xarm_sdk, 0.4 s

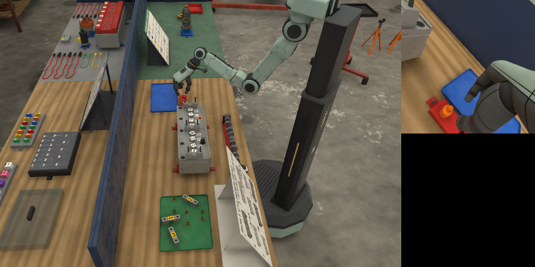R 607 236 90, 0 0 -100, 51 86 0, 17, tips 19 31 149, 21 81 150, 8 52 90, -13 48 79. Base. Camera -453 1496 1247, 44 -60 -67, -80 -60 2
arm.set_servo_cartesian([607.3, 235.9, 89.6, 179.9, 0.2, 149.4])
arm.set_gripper_position(122)
arm.move_thumb(19.3, 30.8, 148.5)
arm.move_index(20.5, 80.8, 150.3)
arm.move_middle(8.1, 52.2, 89.9)
arm.move_ring(-13.3, 48.0, 79.2)
base.move(0.0, 0.0, 0.0)

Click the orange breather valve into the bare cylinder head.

arm.set_servo_cartesian([590.4, 246.3, 64.8, 179.9, 0.2, 149.4])
arm.set_gripper_position(66)
arm.move_thumb(19.9, 36.8, 148.0)
arm.move_index(21.1, 73.2, 149.4)
arm.move_middle(8.1, 52.2, 89.0)
arm.move_ring(-13.3, 48.0, 79.3)
base.move(0.2, 0.0, 0.0)
